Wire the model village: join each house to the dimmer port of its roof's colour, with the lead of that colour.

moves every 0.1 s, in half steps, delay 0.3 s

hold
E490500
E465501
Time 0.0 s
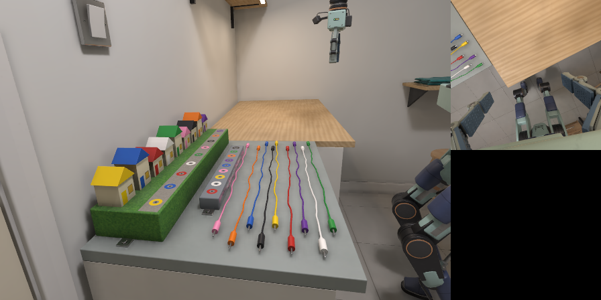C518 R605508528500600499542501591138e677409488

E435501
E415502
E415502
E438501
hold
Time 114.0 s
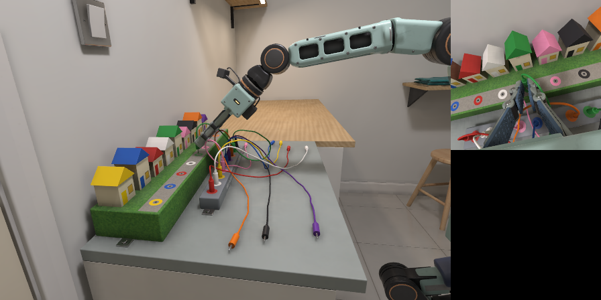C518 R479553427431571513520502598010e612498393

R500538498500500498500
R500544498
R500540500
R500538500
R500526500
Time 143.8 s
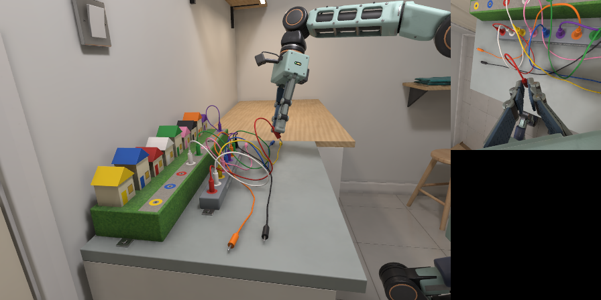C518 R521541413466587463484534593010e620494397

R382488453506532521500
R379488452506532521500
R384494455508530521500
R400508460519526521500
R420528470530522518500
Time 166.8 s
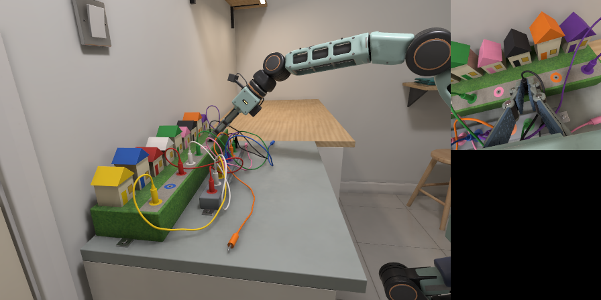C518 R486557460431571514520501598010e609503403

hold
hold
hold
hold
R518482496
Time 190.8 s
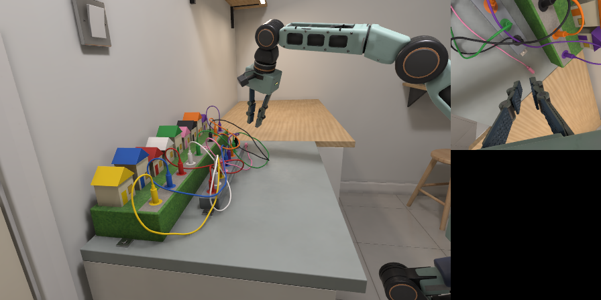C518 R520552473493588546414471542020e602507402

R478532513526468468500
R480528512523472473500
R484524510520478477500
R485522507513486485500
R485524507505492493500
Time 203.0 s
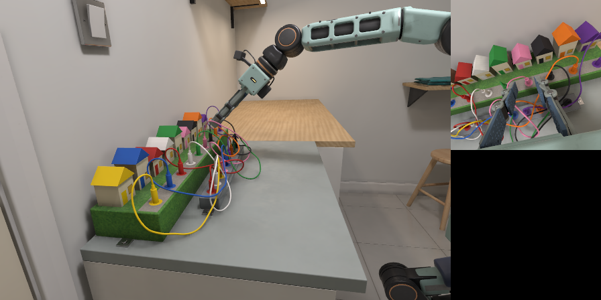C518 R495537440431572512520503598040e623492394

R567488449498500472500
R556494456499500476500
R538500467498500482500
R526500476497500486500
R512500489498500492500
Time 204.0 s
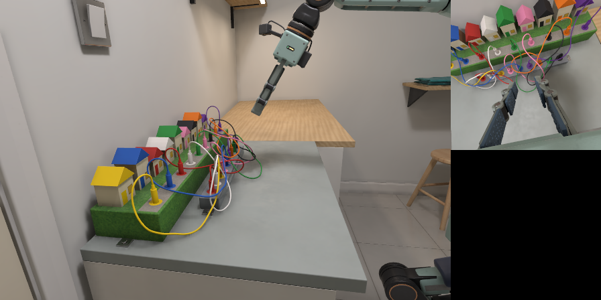C518 R519530424453588510521500598040e633488388

hold
hold
hold
hold
hold
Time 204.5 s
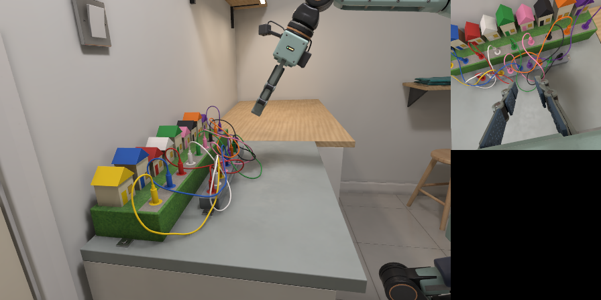C518 R519530424453588510521500598040e632488388

hold
hold
hold
hold
hold
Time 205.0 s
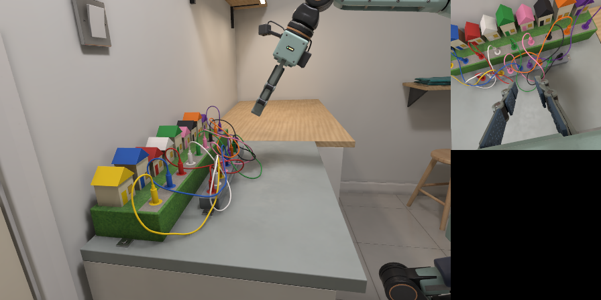C518 R519530424453588510521500598040e632488388

done
